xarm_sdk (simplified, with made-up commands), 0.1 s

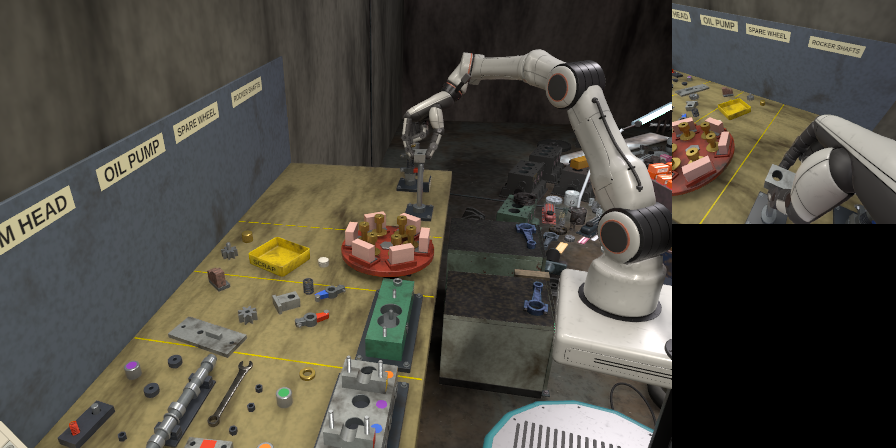R 618 -316 201, -8 41 -91, 98 20 0, 12, tips 23 43 176, 23 90 177, 9 64 89, -14 61 79, -31 59 72. Camera 247 1145 737, 37 -81 -46, -92 -39 -4
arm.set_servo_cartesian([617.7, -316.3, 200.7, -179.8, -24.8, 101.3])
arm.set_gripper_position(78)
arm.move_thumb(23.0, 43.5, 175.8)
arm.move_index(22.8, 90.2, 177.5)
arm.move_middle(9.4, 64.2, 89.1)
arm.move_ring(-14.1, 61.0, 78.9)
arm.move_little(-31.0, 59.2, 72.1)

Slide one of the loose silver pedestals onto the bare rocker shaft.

arm.set_servo_cartesian([614.3, -319.5, 194.6, -179.5, -24.6, 101.2])
arm.set_gripper_position(0)
arm.move_thumb(25.8, 66.6, 168.7)
arm.move_index(26.0, 66.4, 169.5)
arm.move_middle(9.4, 64.1, 88.8)
arm.move_ring(-14.2, 60.8, 78.7)
arm.move_little(-30.5, 59.4, 71.6)
